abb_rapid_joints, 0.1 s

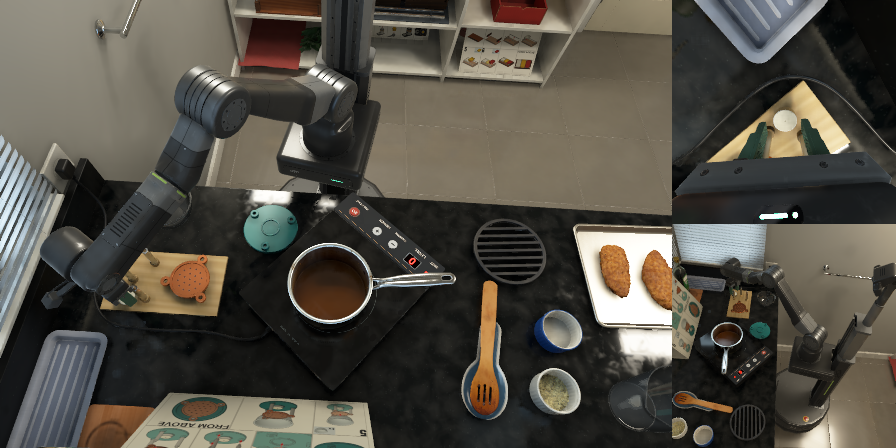R joints 22 59 45 0 76 3, 669 -317 53, 0 0 -100, -42 -91 0, 48. Torso joints 478. Base. Camera 868 199 1010, -45 -9 -89, -24 97 3
MoveAbsJ [22.0,59.1,44.7,-0.2,76.3,2.9], vmax, fine, tool0;
g_MoveTo 48.2;
Set_torso [478.4];
Set_base [0.0,0.0,0.0];

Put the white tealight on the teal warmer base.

MoveAbsJ [22.0,60.0,45.6,-0.2,74.3,2.9], vmax, fine, tool0;
Set_base [0.1,0.2,0.0];
